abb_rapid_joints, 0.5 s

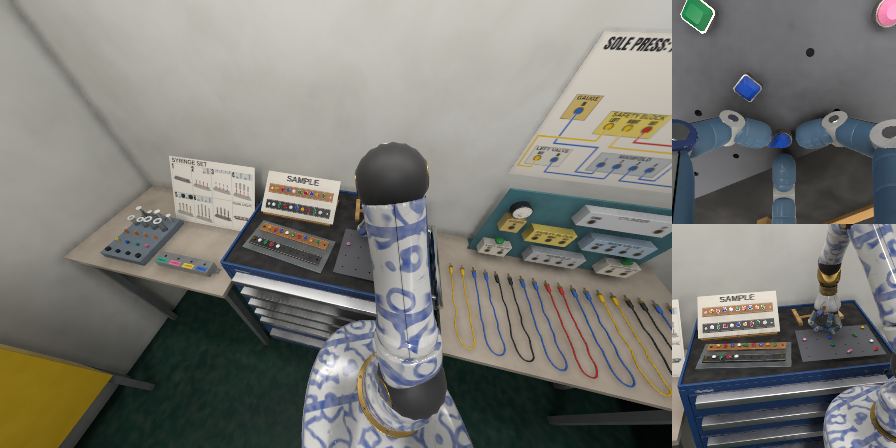R joints -12 29 -30 109 19 48 -35, 487 -86 977, 0 0 -100, 99 14 0, 22, tips 0 -19 132, 16 9 132, -16 9 133. Torso joints 582. Base. Camera 18 138 1605, 66 -11 -74, -17 -99 0
MoveAbsJ [-12.4,28.7,-29.8,108.6,19.1,47.6,-35.2], vmax, fine, tool0;
g_MoveTo 21.6;
Set_thumb [0.0,-19.1,132.4];
Set_index [15.9,9.3,132.5];
Set_middle [-16.3,9.5,132.8];
Set_torso [581.8];
Set_base [0.0,0.0,0.0];

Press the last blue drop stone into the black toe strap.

MoveAbsJ [-12.4,28.7,-29.8,108.7,19.1,47.4,-35.2], vmax, fine, tool0;
g_MoveTo 10.5;
Set_thumb [0.0,-13.8,132.4];
Set_index [11.9,7.3,132.4];
Set_middle [-10.3,5.9,132.9];
Set_base [0.1,-0.2,0.0];
